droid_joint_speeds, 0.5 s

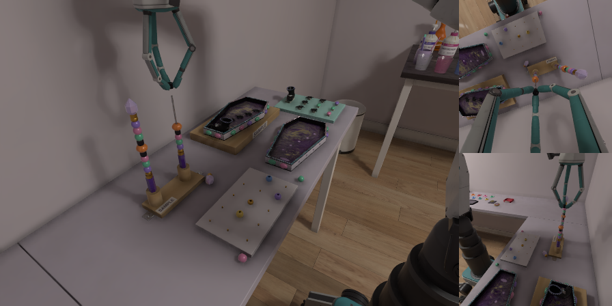R joints 117 15 -95 89 111 -91 33, 600 36 287, 0 0 -100, 77 64 0, 10, tips 0 -10 199, 10 6 199, -11 6 199. Torso joints 292. Camera 167 430 492, 47 -67 -57, -83 -56 -3

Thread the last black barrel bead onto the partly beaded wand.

[-0.03, 0.01, -0.02, 0.03, -0.03, 0.03, 0.01, 1.00, 0.000, 0.000, 0.000, 0.000, 0.000, 0.000, 0.000, 0.000, 0.000, 0.000]
